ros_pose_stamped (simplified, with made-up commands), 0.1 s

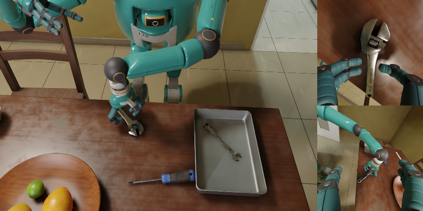R 437 -230 325, 24 86 -44, 93 -7 36, 126, tips 0 -75 146, 12 74 147, -12 74 147. L 544 -65 15, -3 4 -100, 66 -75 -5, 34, tips 0 26 130, 12 -24 131, -12 -25 131. Camera 1101 83 754, -64 -4 -77, -6 100 0
right_pose: {position: {x: 0.4366, y: -0.2299, z: 0.3252}, orientation: {x: -0.555, y: -0.642, z: -0.478, w: 0.225}}
right_gripper: {position: 0.1261}
right_thumb: {thumb_x: 0.0000, thumb_y: -0.0749, thumb_z: 0.1456}
right_index: {index_x: 0.0115, index_y: 0.0736, index_z: 0.1467}
right_middle: {middle_x: -0.0115, middle_y: 0.0736, middle_z: 0.1467}
left_pose: {position: {x: 0.5436, y: -0.0653, z: 0.0154}, orientation: {x: -0.934, y: -0.356, z: 0.007, w: 0.025}}
left_gripper: {position: 0.0335}
left_thumb: {thumb_x: 0.0000, thumb_y: 0.0260, thumb_z: 0.1297}
left_index: {index_x: 0.0115, index_y: -0.0244, index_z: 0.1308}
left_middle: {middle_x: -0.0115, middle_y: -0.0248, middle_z: 0.1308}

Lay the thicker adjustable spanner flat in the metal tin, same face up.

right_pose: {position: {x: 0.4367, y: -0.2299, z: 0.3252}, orientation: {x: -0.555, y: -0.642, z: -0.478, w: 0.225}}
left_pose: {position: {x: 0.5443, y: -0.0651, z: 0.0100}, orientation: {x: -0.935, y: -0.353, z: 0.008, w: 0.022}}
left_gripper: {position: 0.0332}
left_thumb: {thumb_x: 0.0000, thumb_y: 0.0251, thumb_z: 0.1296}
left_index: {index_x: 0.0115, index_y: -0.0250, index_z: 0.1308}
left_middle: {middle_x: -0.0115, middle_y: -0.0249, middle_z: 0.1307}
